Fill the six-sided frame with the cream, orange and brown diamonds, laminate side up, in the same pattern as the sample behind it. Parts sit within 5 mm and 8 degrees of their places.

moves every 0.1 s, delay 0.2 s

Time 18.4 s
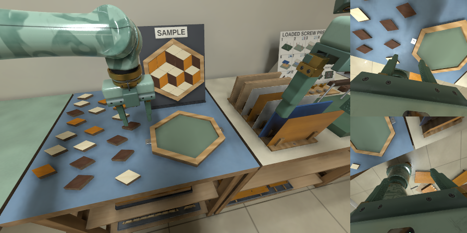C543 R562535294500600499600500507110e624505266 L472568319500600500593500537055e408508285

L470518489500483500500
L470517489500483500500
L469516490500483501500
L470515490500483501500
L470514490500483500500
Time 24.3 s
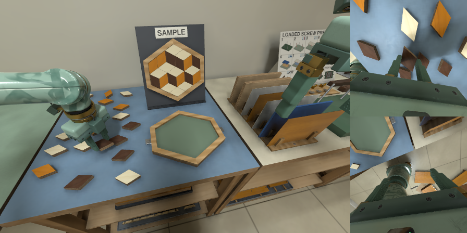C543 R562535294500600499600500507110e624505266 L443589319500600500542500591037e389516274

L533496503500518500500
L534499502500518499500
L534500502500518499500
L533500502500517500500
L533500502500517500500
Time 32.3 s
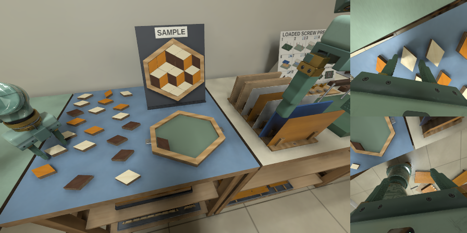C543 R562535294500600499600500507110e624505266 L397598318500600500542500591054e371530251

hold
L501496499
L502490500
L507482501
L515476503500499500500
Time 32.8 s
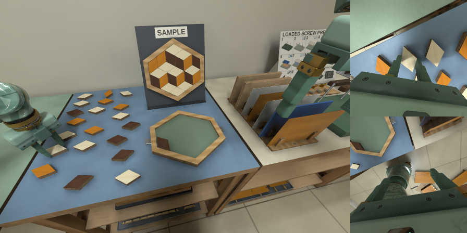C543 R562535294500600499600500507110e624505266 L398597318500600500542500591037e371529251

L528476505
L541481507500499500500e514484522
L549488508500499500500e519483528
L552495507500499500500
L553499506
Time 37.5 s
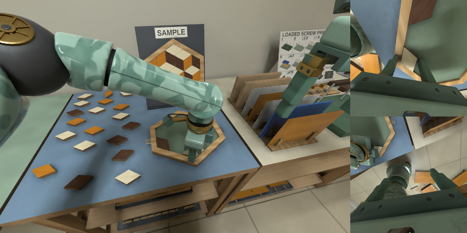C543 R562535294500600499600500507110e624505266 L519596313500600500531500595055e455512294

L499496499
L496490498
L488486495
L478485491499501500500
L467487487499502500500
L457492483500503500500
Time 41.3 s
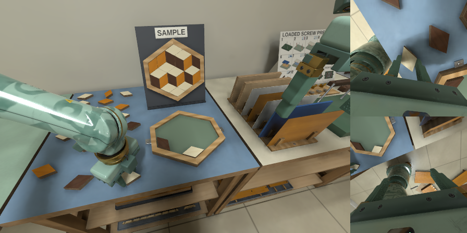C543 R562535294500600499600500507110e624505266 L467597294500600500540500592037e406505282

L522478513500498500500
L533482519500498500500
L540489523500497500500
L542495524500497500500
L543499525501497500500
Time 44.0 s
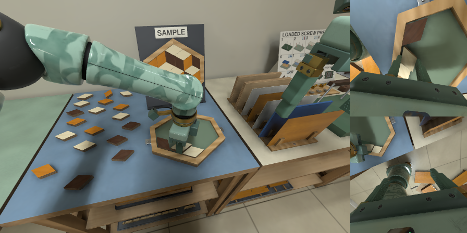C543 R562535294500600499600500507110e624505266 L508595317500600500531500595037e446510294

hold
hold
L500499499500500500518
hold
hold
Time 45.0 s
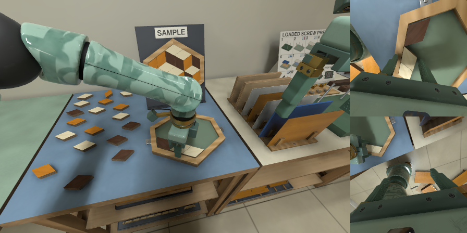C543 R562535294500600499600500507110e624505266 L507594316500600500531500595055e445509293

L469488501
L457492503
L450496503
L448498503
L447499502499501501500
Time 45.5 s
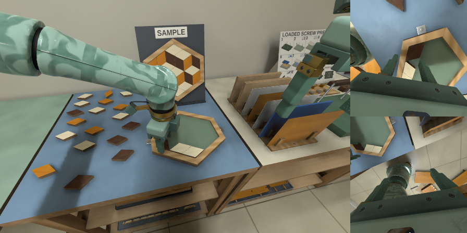C543 R562535294500600499600500507110e624505266 L492589317500600500531499595055e433505291

L447500503
L448500503
L448500502
L447500503
L448500503
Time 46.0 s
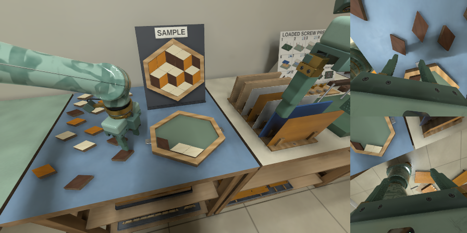C543 R562535294500600499600500507110e624505266 L460589320500600500532500595055e405506282

L448500503
L448500503
L450501503500501500500e470517478
L458504502e474521483
L466508501e482519486
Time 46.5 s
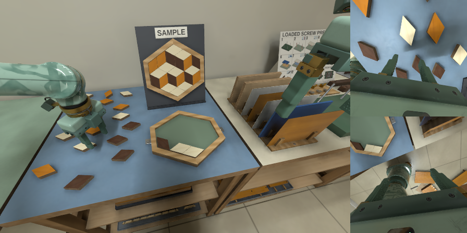C543 R562535294500600499600500507110e624505266 L434589322500600500532499595055e390510272

L477509501
L487508501
L494505500
L499502500
hold
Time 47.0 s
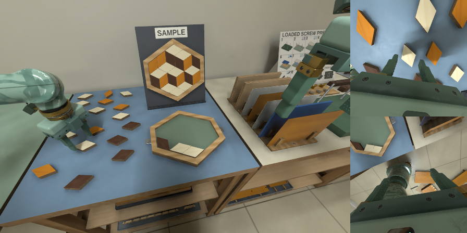C543 R562536294500600499600500507110e624505266 L420593323500600500533500594055e380519265

hold
L500500500
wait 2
L501500499
L501505499
L501510499
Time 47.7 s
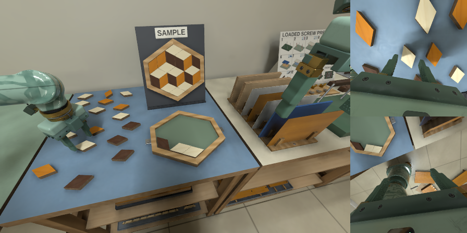C543 R562535294500600499600500507110e624505266 L421594323500600501533499595055e380519265

L501511499
L500509499
hold
hold
hold
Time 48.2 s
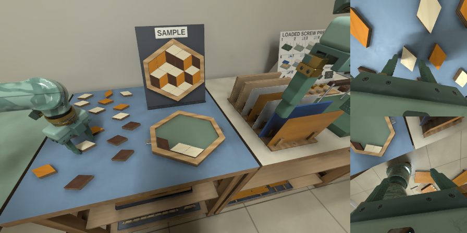C543 R562535294500600499600500507110e624505266 L421599322500600500533500595055e381521266

L500500500500500500460
L500500500500500500460
L500499499500500500460
L500499499500500500490
L501496500500500500490
L502490500500500500490
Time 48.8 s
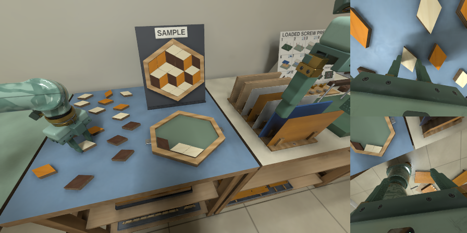C543 R562536294500600499600500507110e624505266 L421598322500600500533500595037e381521266

L507483500
L516477499
L527477499
L539482499
L547490499
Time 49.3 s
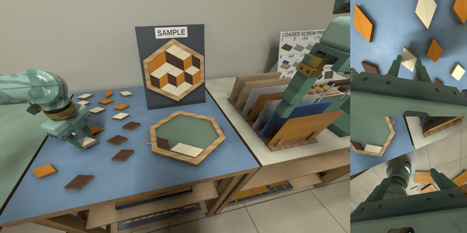C543 R562535294500600499600500507110e624505266 L426591323500600501533499595037e384516268

L551495500
L552498500500500500500
L552499499
L551499499
L551500499
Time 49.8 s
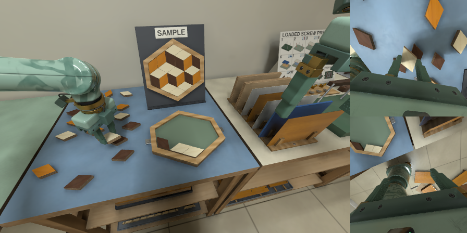C543 R562536294500600499600500507110e624505266 L452587322499600500533501594037e400510281

L551500499
L551499499501499499500
L551499499
L551499499
L552499500
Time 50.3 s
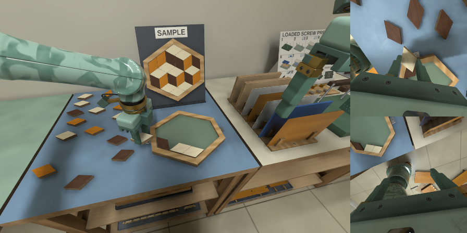C543 R562536294500600499600500507110e624505266 L480587322500600500532500595037e422508290

L551499500
L551500499
L551500499
L546501500501500500500
L540503500
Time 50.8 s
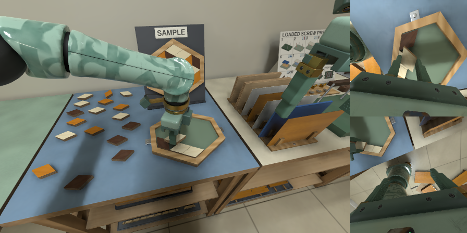C543 R562535294500600499600500507110e624505266 L509587321500600499532501595037e448510294

L530504500
L519505500
L510504500
L504502500
L501501500
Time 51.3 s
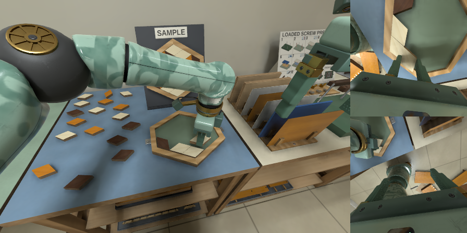C543 R562536294500600499600500507110e624505266 L525589321500600500532501595037e462515293

hold
L499500500
hold
hold
hold
L499503500500499500500
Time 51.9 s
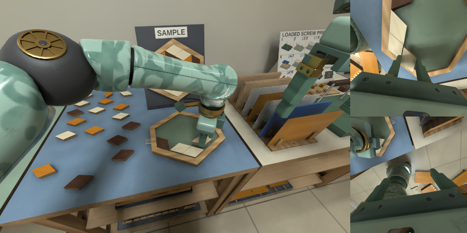C543 R562536294500600499600500507110e624505266 L527590321500600500532500595037e463516293

L499506500
L500507500
L500507500
L500506499
L500505498
L500503497
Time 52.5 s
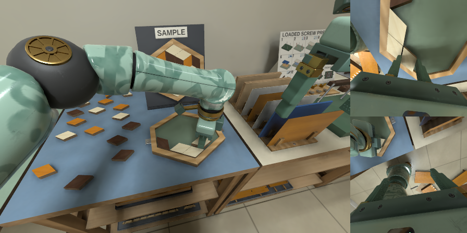C543 R562536294500600499600500507110e624505266 L526594321500600500531500595037e463518293

L500501496
hold
L500499499
hold
hold
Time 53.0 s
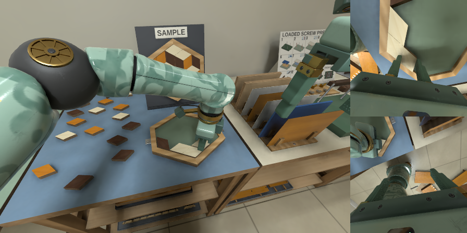C543 R562536294500600499600500507110e624505266 L526595320500600500531500595037e463518293

L500500499500500500518
hold
hold
hold
L498496500
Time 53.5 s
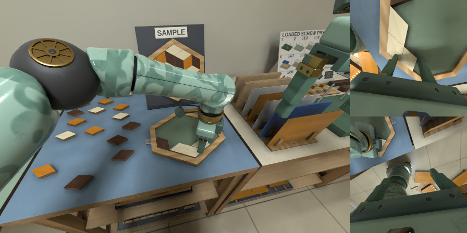C543 R562536294500600499600500507110e624505266 L527595320500600500531500595055e463518293

L495491501500502500500
L489487502500505500500
L480487505500509500500
L471490507500513500500
L464495508499516500500
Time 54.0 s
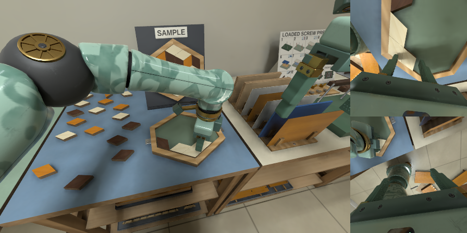C543 R562536294500600499600500507110e624505266 L523591321500600500536500593055e457515294

L460498509499518500500
L459499510500518500500
L459499510500518500500
L460500509499518501500
L460500509499518501500
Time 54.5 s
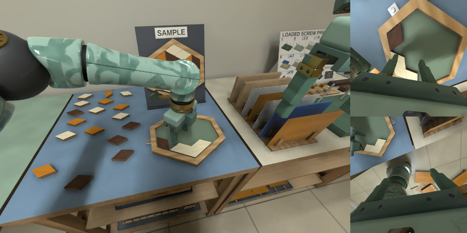C543 R562536294500600499600500507110e624505266 L505589326500600500561499579055e441516296

L460500510500518500500
L459499510500518500500
L459500509499518501500
L460500509499518501500
L461500509500518500500
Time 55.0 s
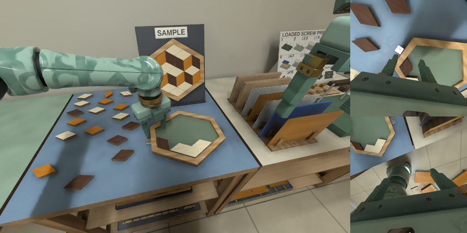C543 R562535294500600499600500507110e624505266 L480589332500600500586500551055e419521293

L460499509500518500500
L460499510500518500500
L460500510499518500500
L460500509499518501500
L461499509500518500500
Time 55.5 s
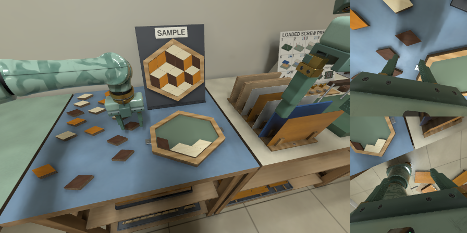C543 R562535294500600499600500507110e624505266 L458589338501600500598499519055e404526288

L460500510500518500500
L460500510500518500500
L460500510500518500500
L460499510500518500500
L460499509500518501500
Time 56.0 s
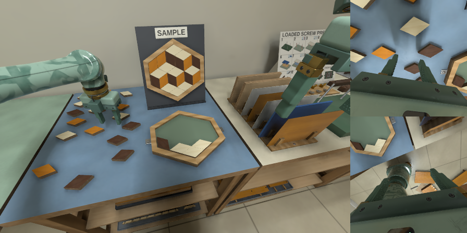C543 R562536294500600499600500507110e624505266 L436589343501600500599499484055e395531283

L460499509500518501500
L460500510500518500500
L460500510500518500500
L460500509500518500500
L463502509500517500500
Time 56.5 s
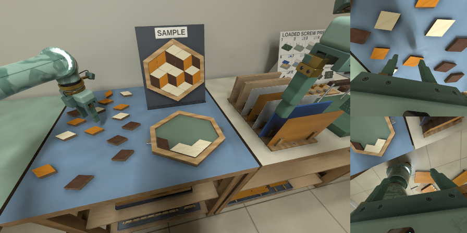C543 R562535294500600499600500507110e624505266 L414589349500600500588499452055e392535280

L469505508500514500500
L477507506501511501500
L485508504501507501500
L492507502500504501500
L497504501
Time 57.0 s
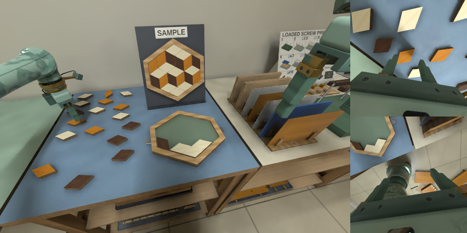C543 R562536294500600499600500507110e624505266 L398591353501600500573499432055e393538281

L500502500
hold
hold
hold
hold
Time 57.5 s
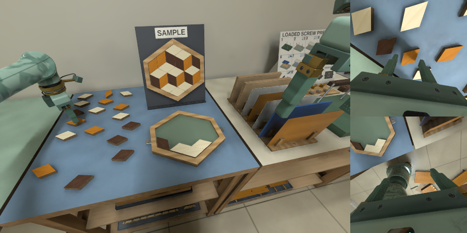C543 R562536294500600499600500507110e624505266 L396594354500600500571500429055e393539281

hold
L501504498500501499500
L501509497
L501511497500501500500
L501508499
L500504499
hold
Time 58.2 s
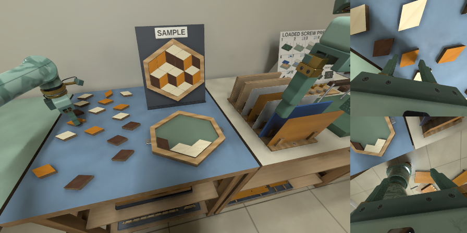C543 R562535294500600499600500507110e624505266 L396597353500600500570500428055e393541281

hold
hold
L500499500500500500460
L500499500501500500460
L500499500501500500460
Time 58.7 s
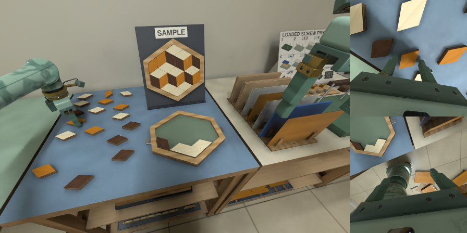C543 R562536294500600499600500507110e624505266 L396598353500600500570500428040e393542281

L500499499500500500500
L501496499
L502490499e499492500
L507483498500498500500
L516477496500495500500
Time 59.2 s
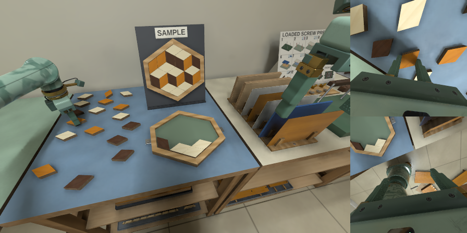C543 R562535294500600499600500507110e624505266 L397596353500600500570500428037e392540280

L528478492500492500500
L540483489500489500500
L547490487500487500500
L551496486500487500500
L552499486500487499500
